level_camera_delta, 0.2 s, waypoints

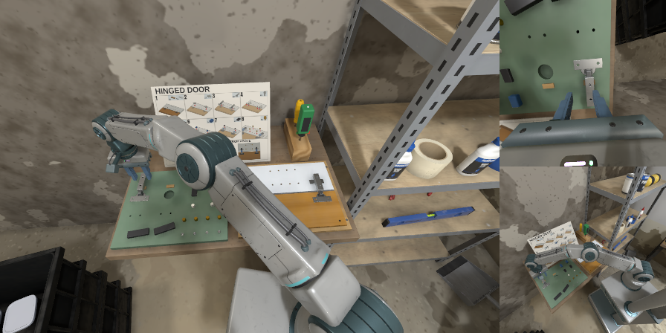R -373 628 477, 1 100 -1, -100 1 -8, 38. Base. Camera 687, 0 77 64, 100 0 0

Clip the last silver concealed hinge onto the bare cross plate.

R483513500500500501500 B500500500
